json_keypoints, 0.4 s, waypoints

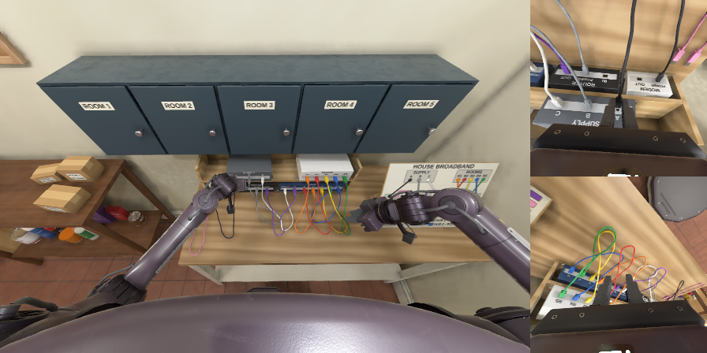R 404 -310 183, 32 32 -89, -70 72 0, 25. L 573 128 145, 60 1 -80, -1 100 0, 11. Base. Head 0 52. Camera 129 -2 769, 61 0 -79, 0 -100 0
{"right": {"points": [364.9, -348.1, 290.0, 419.5, -325.8, 183.2, 388.1, -293.6, 183.3]}, "left": {"points": [500.8, 127.4, 240.8, 573.1, 143.9, 145.1, 573.6, 112.9, 145.2]}, "base": [0.0, 0.0, 0.000], "head": [-0.001, 0.907]}

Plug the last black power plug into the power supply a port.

{"right": {"points": [364.3, -347.5, 290.9, 419.2, -325.3, 184.1, 387.8, -293.2, 184.1]}, "left": {"points": [502.9, 128.0, 240.8, 575.3, 138.4, 145.2, 575.4, 118.4, 145.2]}, "base": [0.1, -0.4, 0.000], "head": [0.008, 0.910]}
